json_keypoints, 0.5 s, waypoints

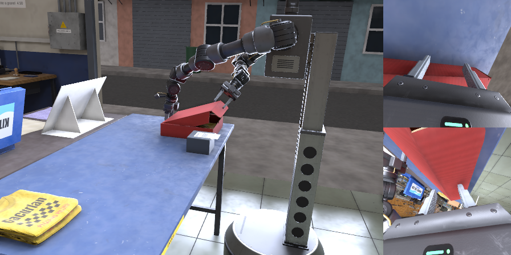R 372 -23 972, 41 66 -63, -82 -3 -57, 51. L 669 -7 853, 20 -23 -95, 3 -97 24, 80. Base. Camera 11 1652 1331, 28 -92 -28, -95 -31 4
{"right": {"points": [322.6, -101.6, 1047.0, 401.5, -21.5, 992.0, 343.3, -23.9, 951.1]}, "left": {"points": [645.5, 21.1, 967.1, 670.8, -55.2, 865.1, 668.0, 41.2, 840.8]}, "base": [0.0, 0.0, 0.000]}

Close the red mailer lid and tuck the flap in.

{"right": {"points": [332.8, -101.3, 1027.0, 412.0, -21.5, 971.9, 353.8, -23.4, 931.3]}, "left": {"points": [645.5, 20.8, 966.8, 670.7, -55.5, 864.7, 667.8, 41.0, 840.4]}}
